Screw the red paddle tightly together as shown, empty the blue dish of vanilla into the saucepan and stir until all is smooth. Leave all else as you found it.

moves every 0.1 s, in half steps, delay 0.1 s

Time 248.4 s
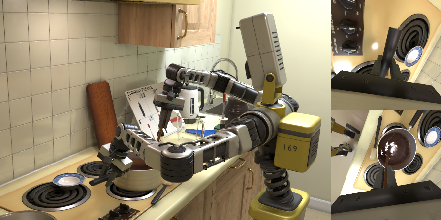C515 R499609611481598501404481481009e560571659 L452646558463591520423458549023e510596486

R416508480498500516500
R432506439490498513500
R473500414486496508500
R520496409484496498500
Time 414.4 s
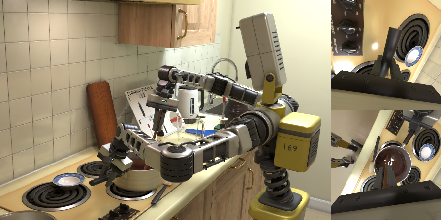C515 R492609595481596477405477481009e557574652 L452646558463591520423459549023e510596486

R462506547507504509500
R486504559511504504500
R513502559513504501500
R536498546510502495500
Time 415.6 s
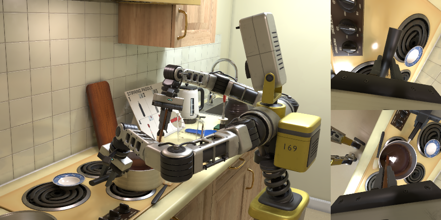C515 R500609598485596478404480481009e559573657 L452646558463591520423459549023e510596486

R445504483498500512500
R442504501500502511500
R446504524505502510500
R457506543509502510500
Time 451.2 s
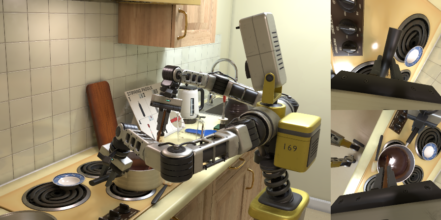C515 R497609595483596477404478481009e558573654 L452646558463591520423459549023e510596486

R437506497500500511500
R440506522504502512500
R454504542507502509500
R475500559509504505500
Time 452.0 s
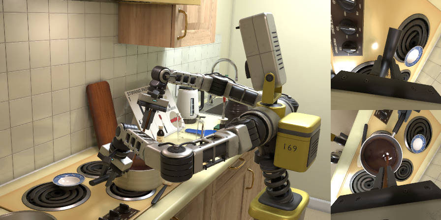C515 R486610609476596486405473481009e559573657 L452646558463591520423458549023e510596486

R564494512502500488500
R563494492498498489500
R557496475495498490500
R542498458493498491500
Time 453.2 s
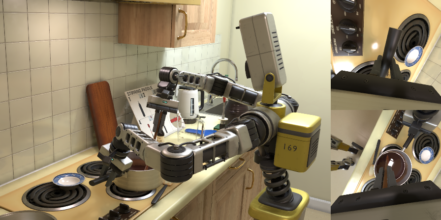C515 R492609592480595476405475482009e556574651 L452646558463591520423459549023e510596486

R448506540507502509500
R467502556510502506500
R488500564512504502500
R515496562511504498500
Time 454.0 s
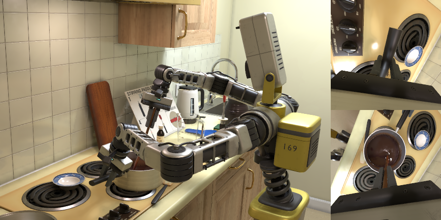C515 R492609611478597487405476482009e561572661 L452646558463591520423459549023e510596486

R558496478496498488500
R546498460493498491500
R529498447490498494500
R504500439488498498500
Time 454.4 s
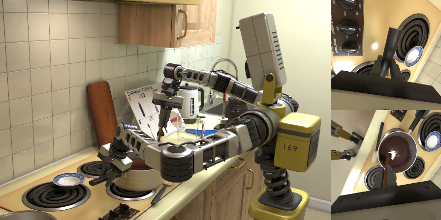C515 R503608606485598484404482481009e562572662 L452646558463591520423459549023e510596486

R483502440489498502500
R461504451491498507500
R445504464494500510500
R437504486498500512500
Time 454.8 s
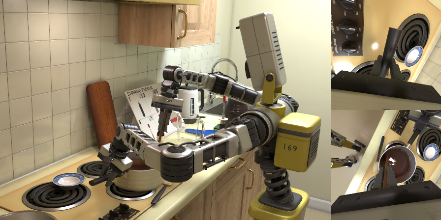C515 R498609594483596477404479481009e558573654 L452646558463591520423459549023e510596486

R436504505501500513500
R442506529505502510500
R456506547508504507500
R479502560511504504500
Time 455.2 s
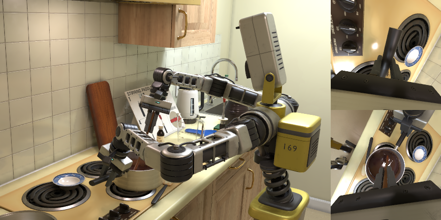C515 R485610597476595479406472481009e556574649 L452646558463591519423459549023e510596486

R502498565512504502500
R527496558510502497500
R546494546507502492500
R558494527504502489500
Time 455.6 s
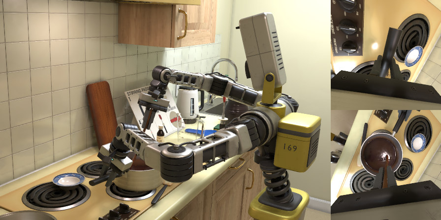C515 R487610609475596486406473481009e559572658 L452646558463591520423459549023e510596486

R563494510502500488500
R561496487499498487500e514488520
R555496470494498487500
R538498453492498493500
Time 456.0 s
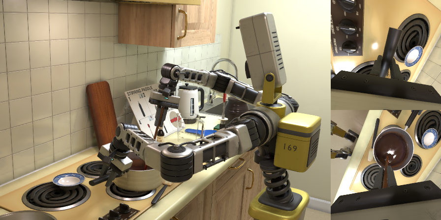C515 R500609610484598487404481481009e562570663 L452646558463591520423459549023e510596486

R520498443489498496500
R498500439489498500500
R477500444490498505500
R460504454491498507500
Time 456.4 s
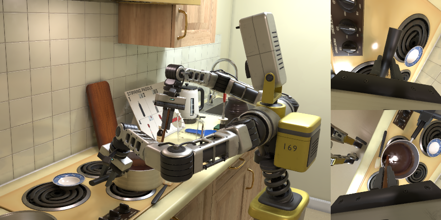C515 R503608598486597479404482481009e560571658 L452646558463591520423459549023e510596486

R446506468494500510500
R439506487498500512500
R436504505501500513500
R442504529505502510500
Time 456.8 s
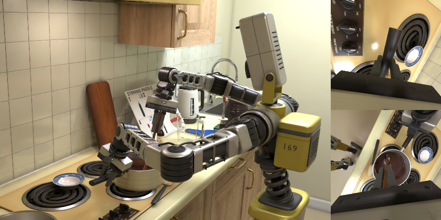C515 R491609592479595476405474481009e556573650 L452646558463591519423459549023e510596486

R454504546508504507500
R477502560511504504500
R501500565512504502500
R524496559510502497500
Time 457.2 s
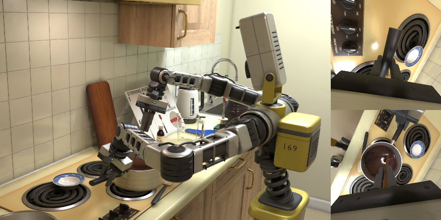C515 R483610603474595483406471481009e557573652 L452646558463591519423459549023e510596486

R544496547507502492500
R557494529504500489500
R565494510502500488500
R562494485498500489500
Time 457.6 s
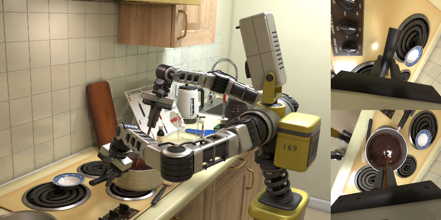C515 R493609611479597487405477481009e562571662 L452646558463591520423459549023e510596486

R552496467495498490500
R530498451492498493500
R507500443488498498500
R491500451489498500500
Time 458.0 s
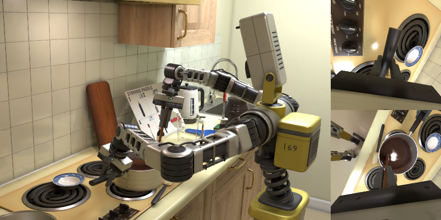C515 R502608604485597483404482481009e561571661 L452646558463591520423459549023e510596486

R483500466492498503500
R486502482497500503500
R494502493
hold
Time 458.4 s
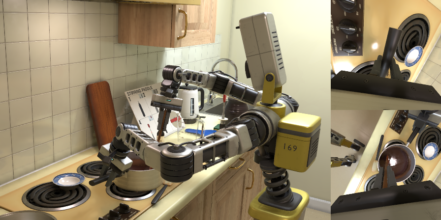C515 R500609597484596479404480481009e559572658 L452646558463591520423459549023e510596486

hold
hold
hold
hold
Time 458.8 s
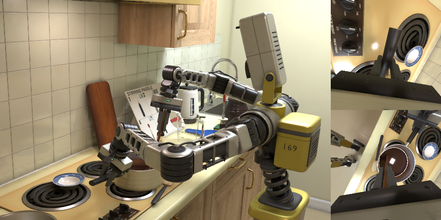C515 R500609597484596479404480481009e559572658 L452646558463591520423459549023e510596486

hold
hold
hold
hold
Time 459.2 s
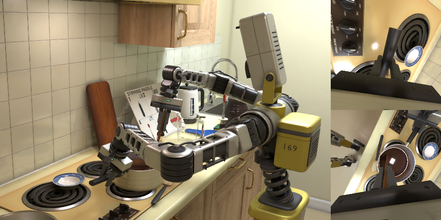C515 R500609597484596479404480481009e559572658 L452646558463591520423459549023e510596486

hold
hold
hold
hold
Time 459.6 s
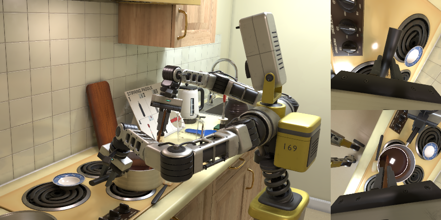C515 R500609597484596479404480481009e559572658 L452646558463591520423459549023e510596486

hold
hold
hold
hold
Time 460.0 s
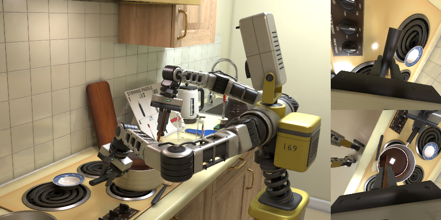C515 R500609597484596479404480481009e559572658 L452646558463591520423459549023e510596486

hold
hold
hold
hold
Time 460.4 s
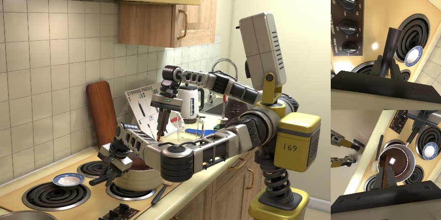C515 R500609597484596479404480481009e559572658 L452646558463591520423459549023e510596486

hold
hold
hold
hold
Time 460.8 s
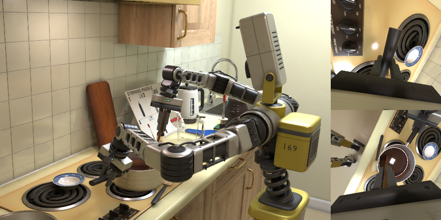C515 R500609597484596479404480481009e559572658 L452646558463591520423459549023e510596486

hold
hold
hold
hold
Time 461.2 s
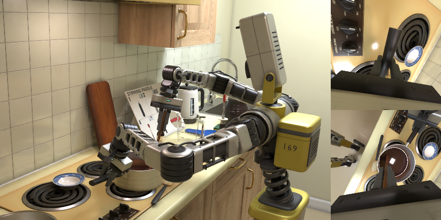C515 R500609597484596479404480481009e559572658 L452646558463591520423459549023e510596486

hold
hold
hold
hold
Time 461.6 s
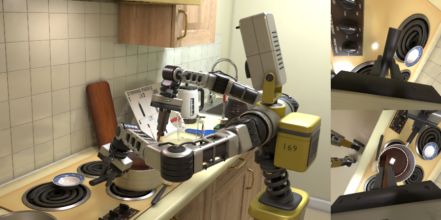C515 R500609597484596479404480481009e559572658 L452646558463591520423459549023e510596486

hold
hold
hold
hold
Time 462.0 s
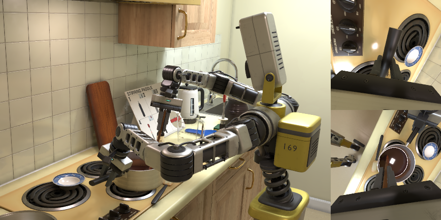C515 R500609597484596479404480481009e559572658 L452646558463591520423459549023e510596486

hold
hold
hold
hold
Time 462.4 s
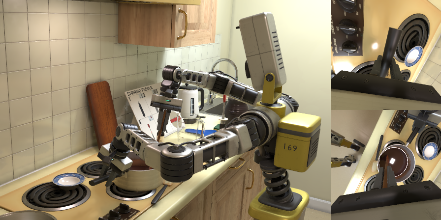C515 R500609597484596479404480481009e559572658 L452646558463591520423459549023e510596486

hold
hold
hold
hold
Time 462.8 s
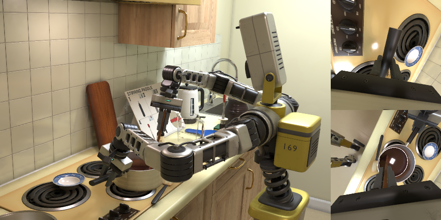C515 R500609597484596479404480481009e559572658 L452646558463591520423459549023e510596486

hold
hold
hold
hold
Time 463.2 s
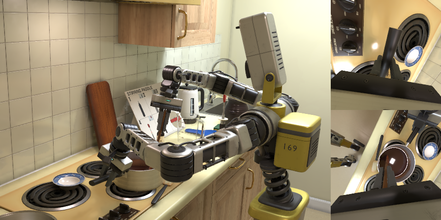C515 R500609597484596479404480481009e559572658 L452646558463591520423459549023e510596486

hold
hold
hold
hold
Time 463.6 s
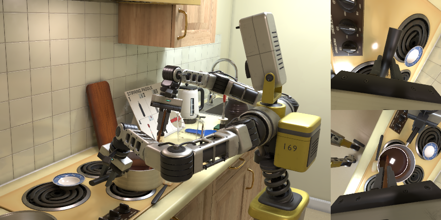C515 R500609597484596479404480481009e559572658 L452646558463591520423459549023e510596486

hold
hold
hold
hold
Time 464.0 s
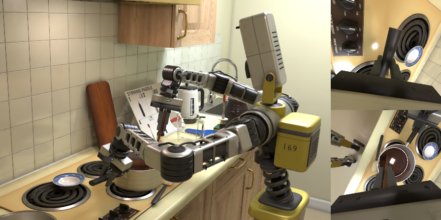C515 R500609597484596479404480481009e559572658 L452646558463591520423459549023e510596486

hold
hold
hold
hold
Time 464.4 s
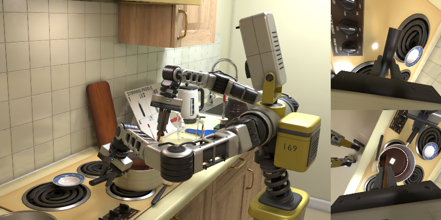C515 R500609597484596479404480481009e559572658 L452646558463591520423459549023e510596486

R474488505500500504500
R448476512503500510500
R437478514502502511500
R434488515504502512500
